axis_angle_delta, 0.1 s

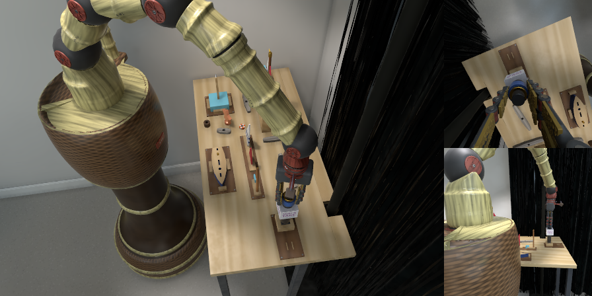R 689 -120 195, -1 1 -100, -100 -9 1, 39. Camera 710 -625 1098, -24 56 -80, 95 30 -7

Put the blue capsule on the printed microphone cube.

position: 0.1 0.1 -0.2; rotation: 0.01 -0.01 1.00 23.0; gripper: 0.0
